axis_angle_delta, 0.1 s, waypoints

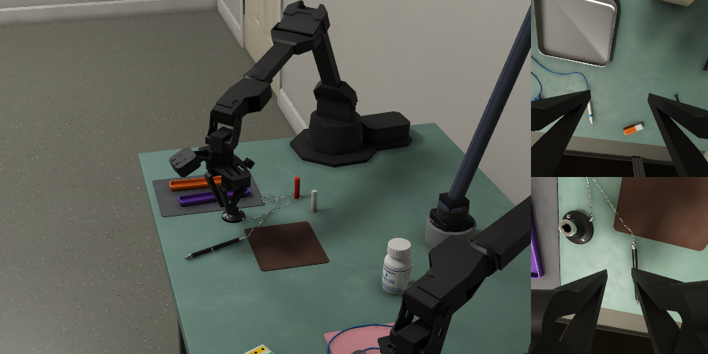R 435 -152 878, 3 -2 -100, -20 98 -3, 28. L 398 597 951, -2 1 -100, -2 100 1, 66. Camera 855 1336 1782, -28 -83 -48, -95 32 0

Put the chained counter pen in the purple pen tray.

right position: 1.9 2.5 -1.0; rotation: 0.13 -0.17 -0.98 1.1
left position: 0.0 0.0 0.0; rotation: 0.32 -0.94 -0.05 0.2
